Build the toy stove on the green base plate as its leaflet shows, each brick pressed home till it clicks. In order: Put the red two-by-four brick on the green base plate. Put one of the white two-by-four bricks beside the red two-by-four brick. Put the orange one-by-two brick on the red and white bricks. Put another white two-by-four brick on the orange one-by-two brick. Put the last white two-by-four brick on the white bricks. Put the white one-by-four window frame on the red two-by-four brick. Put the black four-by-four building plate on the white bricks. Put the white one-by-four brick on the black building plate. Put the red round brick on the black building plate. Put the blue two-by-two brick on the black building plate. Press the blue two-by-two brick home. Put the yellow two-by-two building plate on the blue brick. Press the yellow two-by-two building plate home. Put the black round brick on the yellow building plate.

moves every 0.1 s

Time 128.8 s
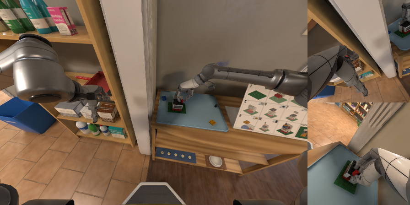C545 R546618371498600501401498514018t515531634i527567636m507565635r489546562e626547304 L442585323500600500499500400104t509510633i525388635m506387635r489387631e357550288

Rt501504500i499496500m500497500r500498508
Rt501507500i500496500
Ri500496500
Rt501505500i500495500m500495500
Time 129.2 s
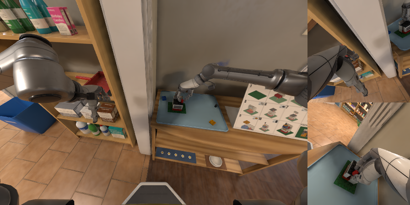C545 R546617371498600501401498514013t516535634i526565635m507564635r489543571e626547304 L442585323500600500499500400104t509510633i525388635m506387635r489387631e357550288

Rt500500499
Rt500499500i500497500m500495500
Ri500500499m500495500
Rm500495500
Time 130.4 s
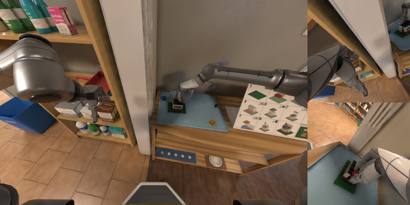C545 R546617372498600501401498514006t516537634i526562636m506556633r489543565e626547304 L442585323500600500499500400104t509510633i525388635m506387635r489387631e357550288

R500503499t501511497i498492498m500498499r500501497
R500504499t501511497r500501497
R500505499t501513496i499491497m500498500
R500505499t501514495i498490496r500501498
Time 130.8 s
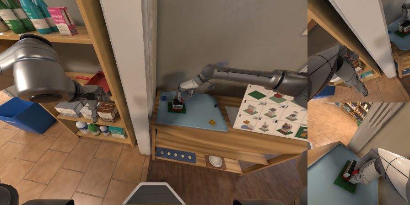C545 R546618372498600501401498514005t516537634i526562636m506554633r489544562e625548304 L442585323500600500499500400104t509510633i525388635m506387635r489387631e357550288

Rt501515495m500498499
R500503499t501515495r500501499
R500501499t501514496m500499500r499502499
Rt501514496i498489496
Rt501514496
R500501499t501514495
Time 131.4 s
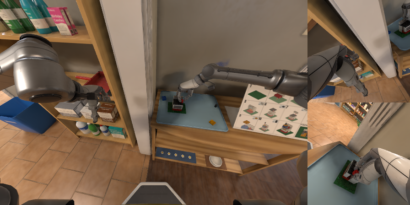C545 R546618372498600501401498514004t516537634i526562636m506554633r488547560e625548304 L442585323500600500499500400104t509510633i525388635m506387635r489387631e357550288

Rt501514495
Rt500511497i498492497
R500500498t500504499i499497499
R500499498t500499500i500501500m500501500
R500499499
Rt500499500i500501500m500502500
Rt500499500
R500498499t500497500i500503500m500504500e497496503
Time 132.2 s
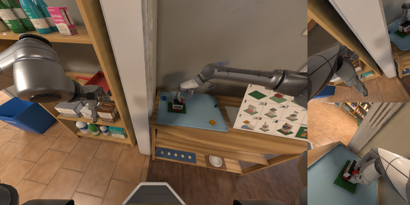C545 R546618371498600501401498514008t516535634i527564636m506556633r488547560e626547304 L442585323500600500499500400104t509510633i525388635m506387635r489387631e357550288

R500495499t499495500i499506499m500509501r500499503e498497502
R500492499m500511501r501497507e498496502
R500486499t500498501i499503500r501497507
R500481499t500501500m500505501r500498507
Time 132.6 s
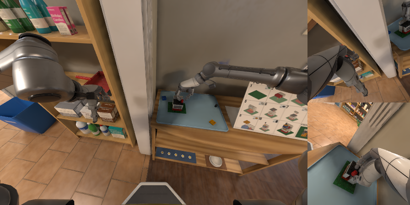C545 R546615371498600501401498514021t515531634i526570635m506566634r489544566e625545304 L442584323500600500499500400104t509510633i525388635m506387635r489387631e357550288

R500479499i500499500
R500481498i500499500r500500503
R500488499t500501500
R500495499
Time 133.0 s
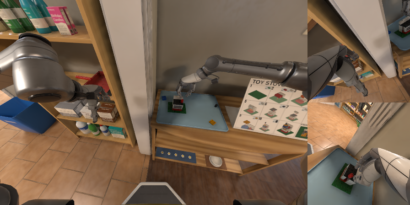C545 R546607371498600501401498514020t516532634i526569635m506568635r489544571e626542303 L442584323500600500499500400104t509510633i525388635m506387635r489387631e357550288

R500499499r500500501
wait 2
Rt499495501i500506501m500497498
Rt497483503i498521503m499484485
Rt495468501i496533501m499480466
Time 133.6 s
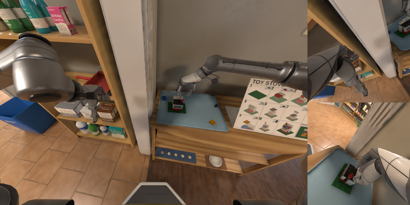C545 R546607371498600501401498514027t515527635i525577637m506563631r489544571e626542303 L442584323500600500499500400104t509510633i525388635m506387635r489387631e357550288

Rt495465498i493534498m500484455
Rt496474496i494523496m501495463
Rt498486497i495511497m501500481
Rm501500492
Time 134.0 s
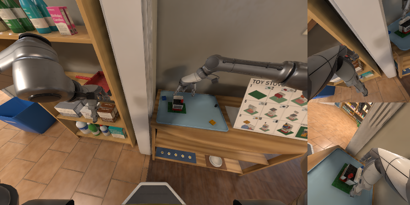C545 R546607371498600501401498514071t509492633i518610635m506547583r489544571e626542303 L442584323500600500499500400104t509510633i525388635m506387635r489387631e357550288

hold
Rt500505501i499498501m500500499
R499497500t501508501i499494501
R498494501t502511501i500491501
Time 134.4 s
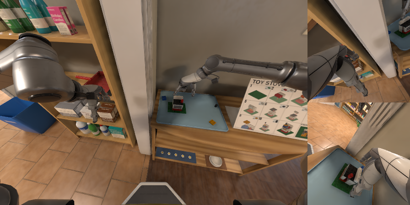C545 R546607371498600501401498514067t509494634i516609635m507547580r489544571e626542303 L442584323500600500499500400104t509510633i525388635m506387635r489387631e357550288

R496493503500499500500t502511500i500490500
R493494505500498500500t502510499i500490500
R489496509499497500500t502510496i500490497
R486499512499497500500t502510492i500490493
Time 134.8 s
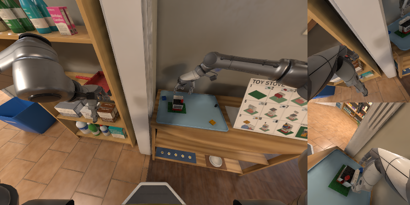C545 R543605374498600500401498512047t512508633i516595635m507547580r489544571e623542306 L442584323500600500499500400104t509510633i525388635m506387635r489387631e357550288

R485502513498496499500t503510490i500490490
R486503513497496499500t502509492i500490491
R486504513497496499500t502510496i501490495
R487505512497496499500t501508498i501490498
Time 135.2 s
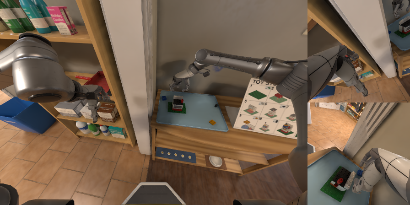C545 R537607380499600496400499506027t515521623i517581624m507547580r489544571e615545314 L442584323500600500499500400104t509510633i525388635m506387635r489387631e357550288

R487506512497496499500i501490500
R487507512498496500500i500495500e475507516
R487507511499496500500t500503500i500495500
R488507511500496500500t501504501i501496500
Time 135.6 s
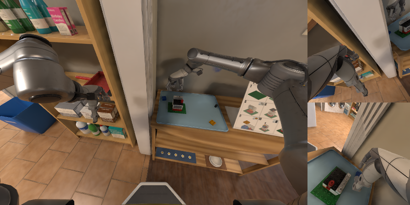C545 R532610385500600492400500500018t516526622i517573624m507547580r489544571e605548320 L442585323500600500499500400104t509510633i525388635m506387635r489387631e357550288

R488509511501496500500
R488509511501497500500t501504500
R488509510501497500500i500497499
R488509510501496500500t501507498i501492497m500500498r500500498
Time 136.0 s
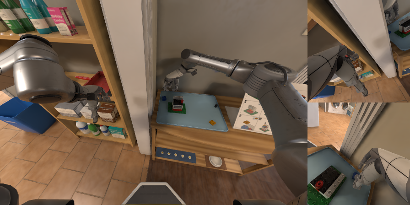C545 R527614390500600493400500495011t516531622i518569624m507547580r489544571e597552324 L442585323500600500499500400104t509510633i525388635m506387635r489387631e357550288

R488511510501496500500t500501500i500499500m500500499r500499500
R489511510500497500500t500501500m500500501r500500501
R490512509500498500500m500500501r500500501
R491512507501498500500i499502500
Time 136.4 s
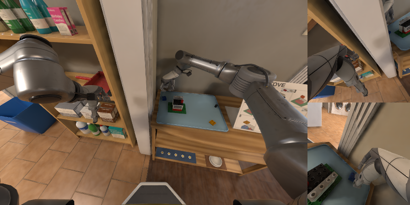C545 R522619394500600492400499490008t517533622i519567624m507547580r489543572e587556328 L442585323500600500499500400104t509510633i525388635m506387635r489387631e357550288

R494511505
R496509503501499499500
R498507501
R499505500500500500500
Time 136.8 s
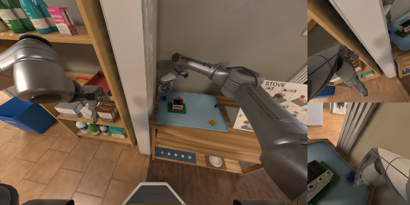C545 R520624396501600493401500488009t517533622i518569623m507547580r489543571e582559329 L442585323500600500499500400104t509510633i525388635m506387635r489387631e357550287

hold
R501500499
hold
hold
R500505498
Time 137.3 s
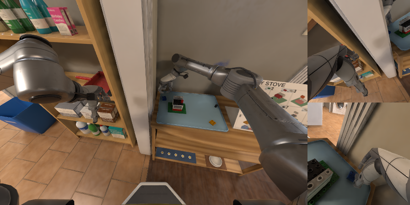C545 R520624397501600493401500489009t517533622i518569623m507547580r489543571e582559329 L442585323500600500499500400104t509510633i525388635m506387635r489387631e357550287

R500512499
R500517499500499500500e489508502
R500517499
R500516499
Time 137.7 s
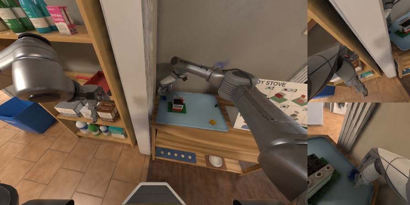C545 R520630397501600493401500488009t517533622i518569623m507547580r489543571e580561330 L442584323500600500499500400104t509510633i525388635m506387635r489387631e357550288

R500514498
R501510498
R501506499
hold
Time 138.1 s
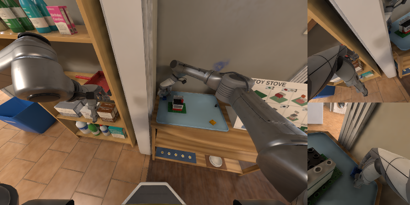C545 R520635397501600493401500488009t517533622i518568623m507547580r489543571e578564330 L442584323500600500499500400104t509510633i525388635m506387635r489387631e357549288

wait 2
Rt500503500i500498501
Rt501504500i501496501
Rt500499500i500496501
Rt500501500i499500500
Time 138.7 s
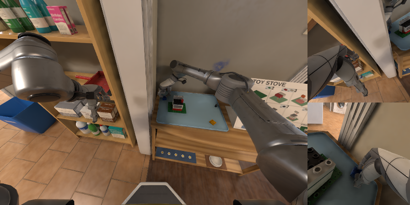C545 R519634397501600493401500488007t517533622i518566624m507547580r489543571e578564330 L442584323500600500499500400104t509510633i525388635m506387635r489387631e357550288

Rt500504499i500498499r500500499
Rt501508498i501496498m500500497r500500497
Rt501509497i501493497
Rt501508497m500500496r500500497
